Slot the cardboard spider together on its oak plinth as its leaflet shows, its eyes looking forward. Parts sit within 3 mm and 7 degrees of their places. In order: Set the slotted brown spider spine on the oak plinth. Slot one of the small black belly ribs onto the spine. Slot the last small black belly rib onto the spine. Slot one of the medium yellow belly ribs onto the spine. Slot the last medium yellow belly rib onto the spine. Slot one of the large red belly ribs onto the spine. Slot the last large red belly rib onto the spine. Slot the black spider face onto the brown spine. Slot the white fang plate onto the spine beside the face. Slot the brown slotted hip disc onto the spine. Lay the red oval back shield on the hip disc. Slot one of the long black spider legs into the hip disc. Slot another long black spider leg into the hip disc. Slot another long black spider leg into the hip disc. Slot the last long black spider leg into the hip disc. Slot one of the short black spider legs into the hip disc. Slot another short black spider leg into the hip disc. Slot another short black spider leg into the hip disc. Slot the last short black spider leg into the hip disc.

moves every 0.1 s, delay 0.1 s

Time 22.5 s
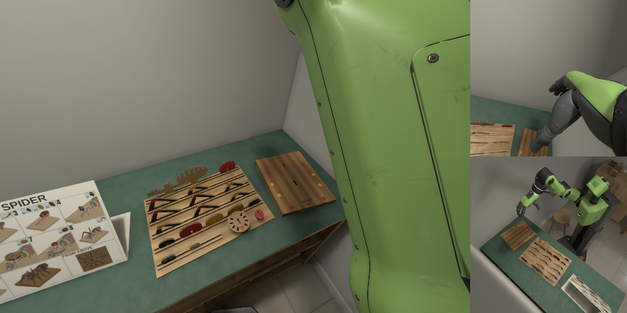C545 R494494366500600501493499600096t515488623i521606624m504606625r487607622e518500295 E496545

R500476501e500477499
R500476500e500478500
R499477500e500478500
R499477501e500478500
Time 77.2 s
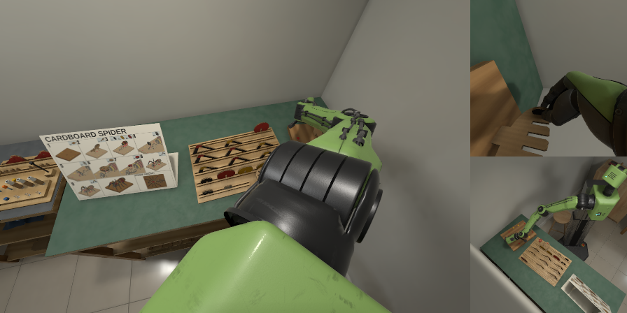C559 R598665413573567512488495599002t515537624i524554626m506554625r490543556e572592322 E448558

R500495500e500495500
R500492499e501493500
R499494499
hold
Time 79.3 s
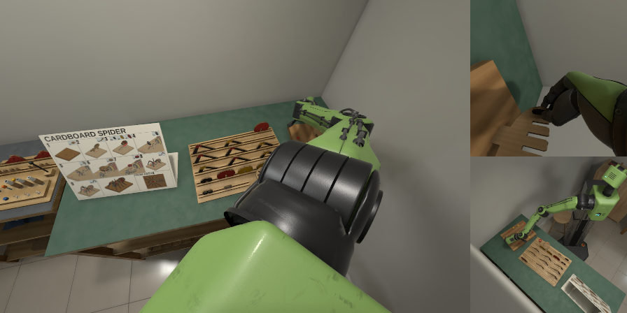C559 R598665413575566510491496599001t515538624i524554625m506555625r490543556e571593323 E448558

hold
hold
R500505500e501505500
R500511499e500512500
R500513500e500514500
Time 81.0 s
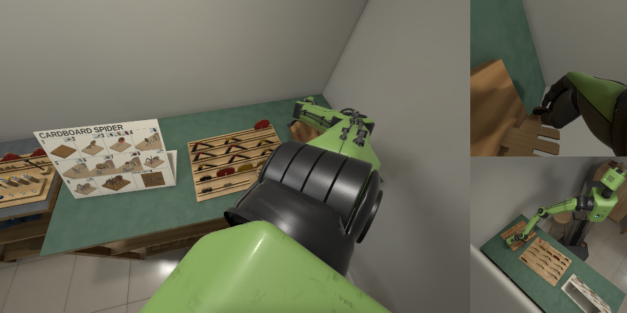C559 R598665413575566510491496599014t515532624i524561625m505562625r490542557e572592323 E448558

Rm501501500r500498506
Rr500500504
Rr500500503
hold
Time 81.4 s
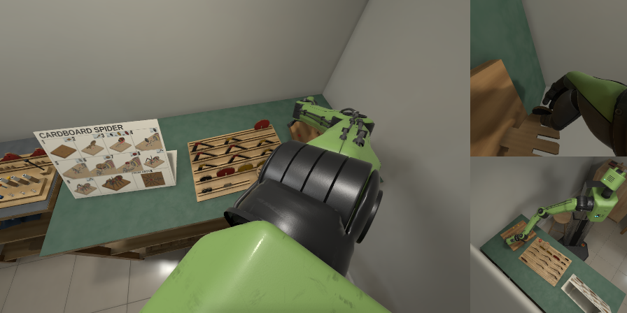C559 R598665413575566510491496599019t515530624i524564625m506564625r490540564e572592323 E448558

hold
hold
hold
R500497500
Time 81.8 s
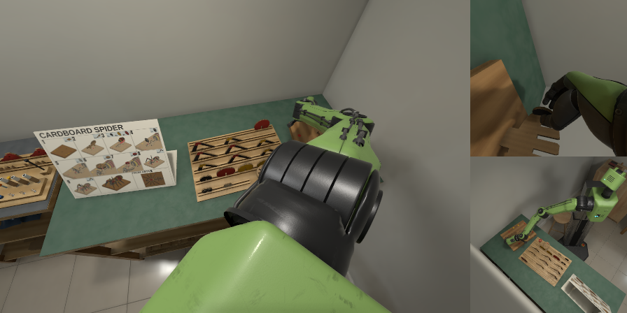C559 R598665413575566510491496599020t515530624i524564625m506564625r490540566e572593323 E448558

R499491500e500492500
R499483500e499484500
R500476499e501477500
R500472499e503474500
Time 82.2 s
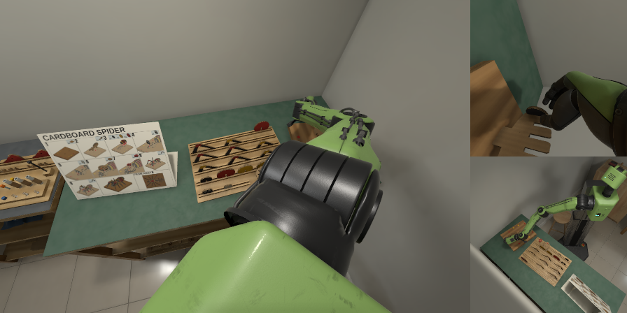C559 R598664413575565510491495599020t515530624i524564625m506564625r490540566e572594323 E448558

R500473499e502475500
R500475500e501477500
R500477500e500478500
R500476500e500478500
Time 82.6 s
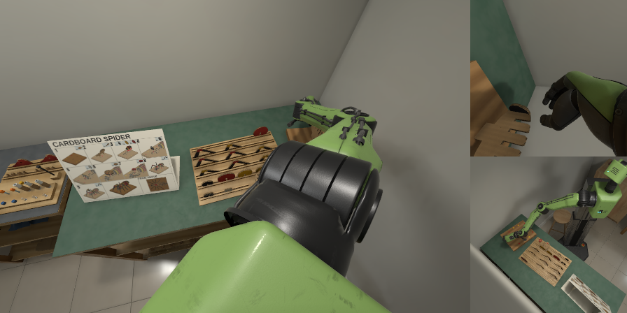C559 R598663414575565511491495599020t515530624i524564625m506564625r490540566e573593323 E448558

R500479499e499480500
R500485499e496485500
hold
hold
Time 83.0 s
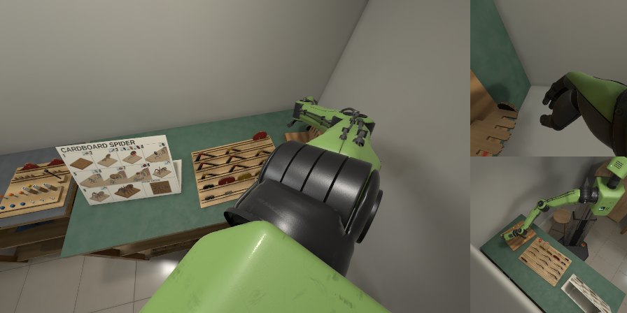C558 R598664413575566510491495599020t515530624i524564625m506564625r490540566e572593323 E448558

R500501500
hold
hold
R500506486499504499500
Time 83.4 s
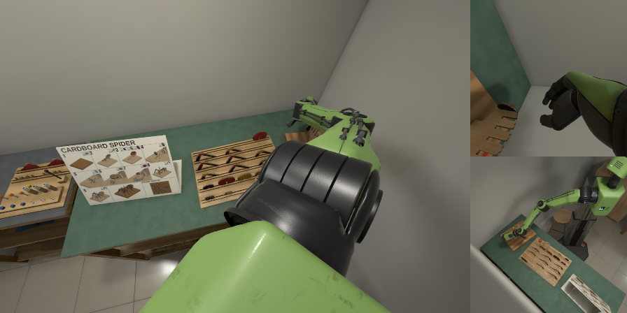C559 R598665413575566510491496599020t515530624i524564625m506564625r490540566e572592323 E448558

R500513473498508498500
R500518462497511498500
R501519458497512498500
R501519454497512498500
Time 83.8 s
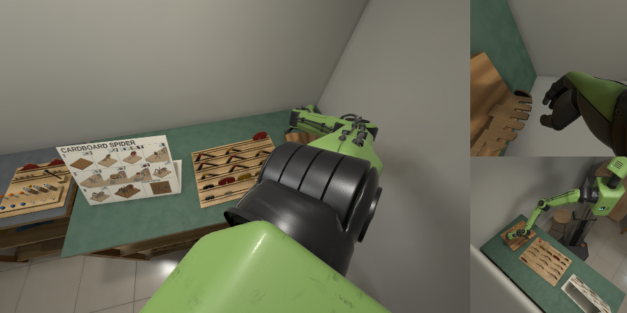C559 R598670401577564499503499600020t515530624i524564625m506564625r490540566e574594320 E448558

R500517453498512497500
R499515453498512497500
R498514452498512497500
R498512452498511497500
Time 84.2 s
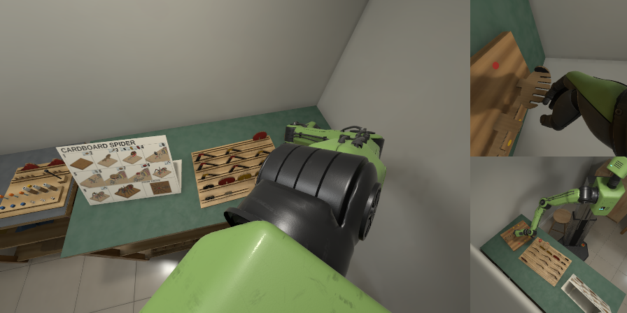C559 R598677380578560483520501598020t515530624i524564625m506564625r490540566e577597313 E448558

R498510451499511497500
R498508450499511497500
R497506450499511497500
R496504451499510497500
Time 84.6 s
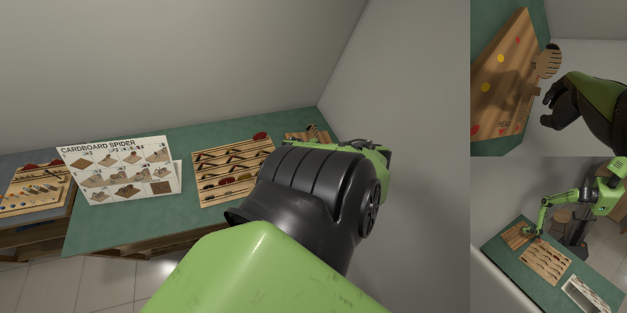C559 R597681358577557470536501593020t515530624i524564625m506564625r490540566e580600305 E448558

R496503450499510497500
R496501450499510497500
R496499450499510497500
R496498450500510497500
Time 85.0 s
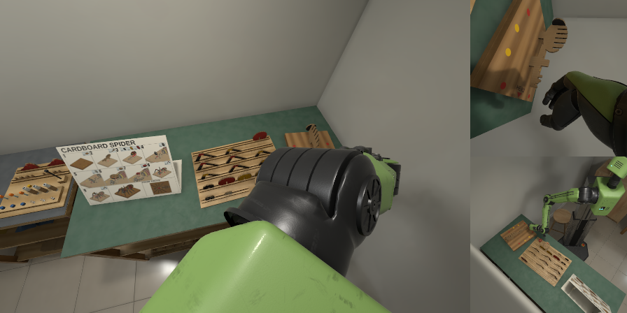C559 R596681336574553459549500587020t515530624i524564625m506564625r490540566e584602297 E448558

R496497451500510497500
R496496455499509497500
R495496461499507498500
R496496468499506498500
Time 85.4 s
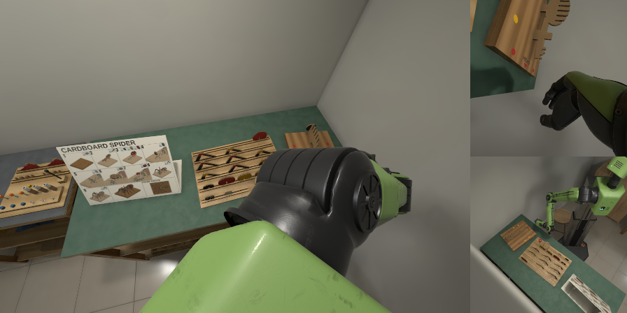C558 R594679315570550449560498580020t515530624i524564625m506564625r490540566e586603287 E448558

R497497475500505499500
R498499486500503499500
hold
R500500500
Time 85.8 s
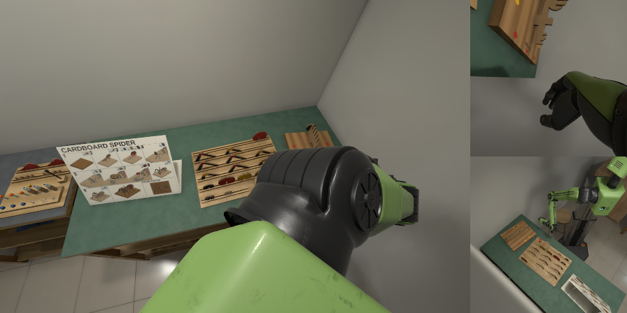C558 R593678306568550446564497577020t515530624i524564625m506564625r490540566e587603282 E448558

R500500500
B500500501
B500500505
B500500512
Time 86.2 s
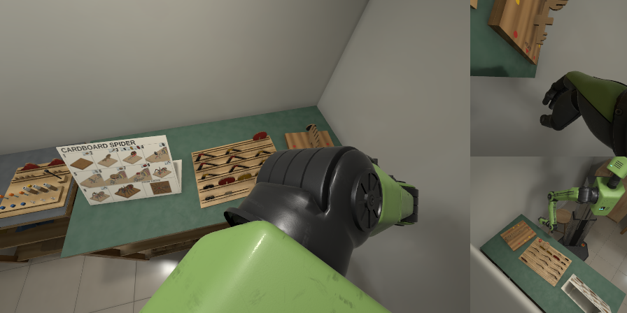C559 R593678306568549445564497577020t515530624i524564625m506564625r490540566e587604281 E448558

B500500521
R499500501 B500500530
B500500539
B500500546
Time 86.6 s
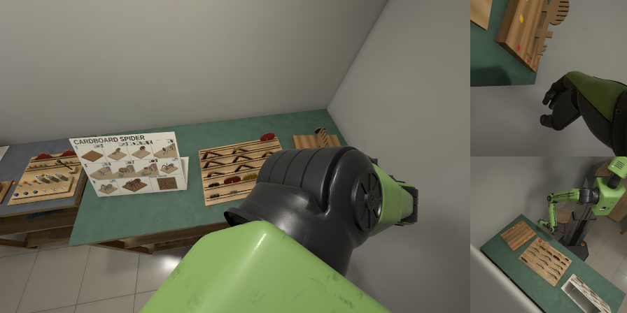C559 R593678306568549445564497577020t515530624i524564625m506564625r490540566e588604280 E448558

B500500553
B500500560
R499500500 B500500566
B500500571
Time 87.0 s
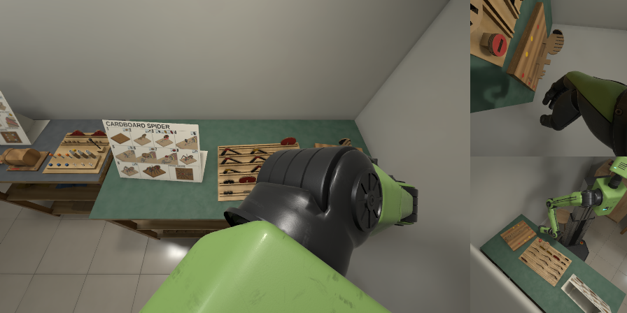C558 R593678306568549445564497577020t515530624i524564625m506564625r490540566e589604280 E448558

R499499500 B500500575
B500500578
B500500580
R500500500 B500500582
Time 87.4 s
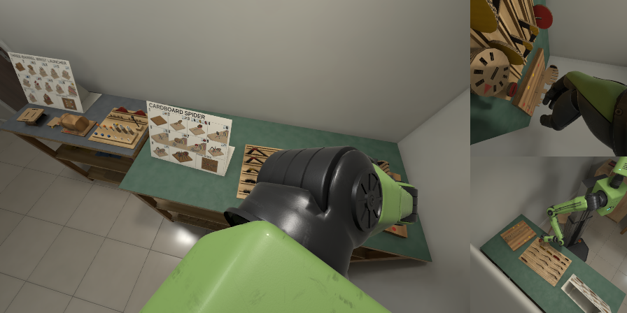C559 R592678306568549445564497577020t515530624i524564625m506564625r490540566e589604279 E448558

B500500583
B500500582
B500500581
B500500579
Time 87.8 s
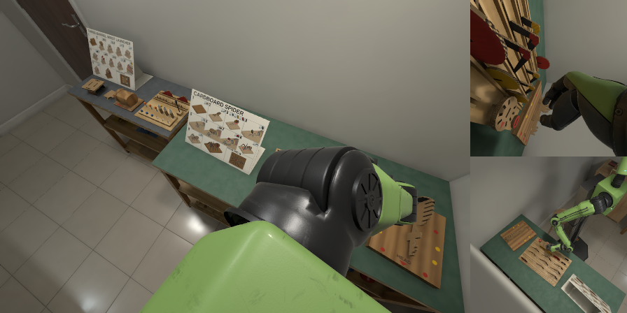C559 R592678306568549445564497577020t515530624i524564625m506564625r490540566e589604279 E448558

B500500574
B500500570
B500500565
B500500560
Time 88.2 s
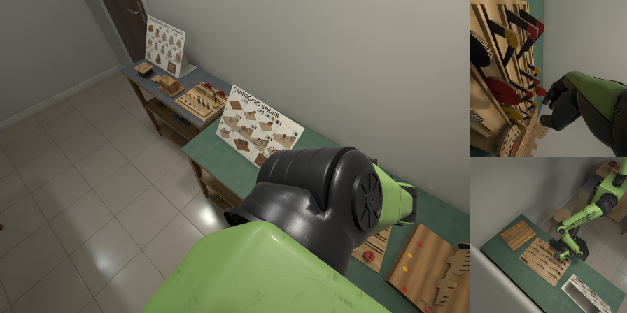C559 R592678306568549445564497577020t515530624i524564625m506564625r490540566e589604280 E448558

B500500553
B500500546
B500500538
B500500530
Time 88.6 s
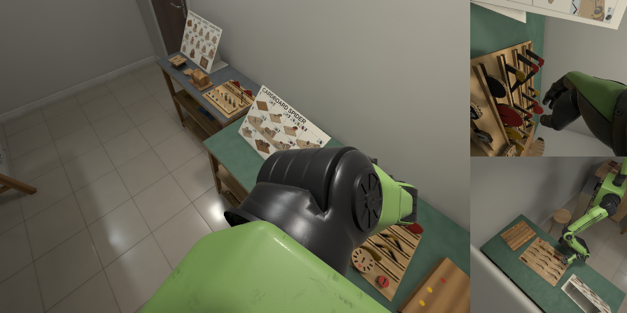C559 R592678306568549445564497577020t515530624i524564625m506564625r490540566e588604281 E448558

R501500499 B500500521
B500500512
hold
R500500499
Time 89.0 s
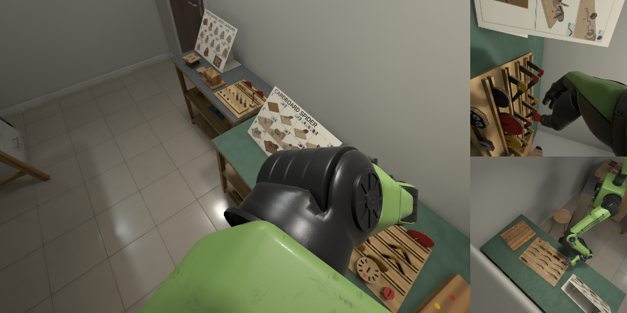C559 R593678306568549445564497577020t515530624i524564625m506564625r490540566e587604282 E448558

hold
hold
hold
R501511501500504499500
R502523502500508498500
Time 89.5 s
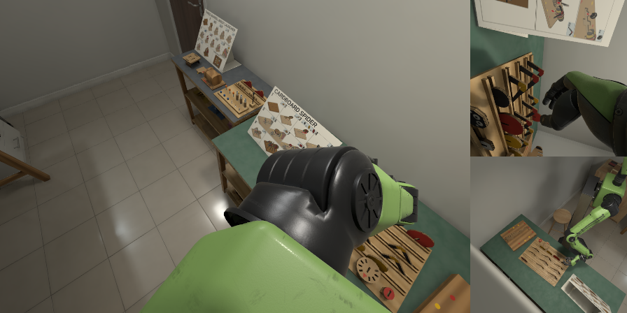C559 R593678306568549445564497577020t515530624i524564625m506564625r490540566e587604282 E448558

R501528502499510498500
R500527501499509499500
R499521500500507499500
R499516499500506499500
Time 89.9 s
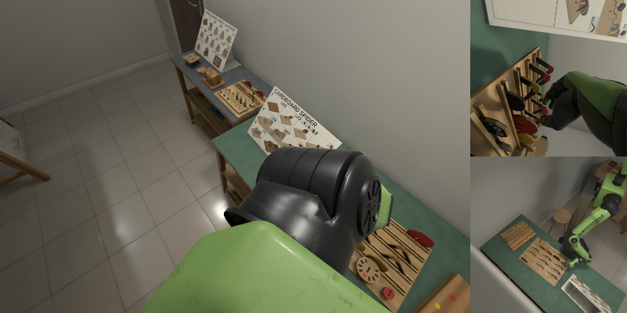C559 R593689306561547436574496567020t515530624i524564625m506564625r490540566e579613282 E448558

R499509499
hold
hold
hold
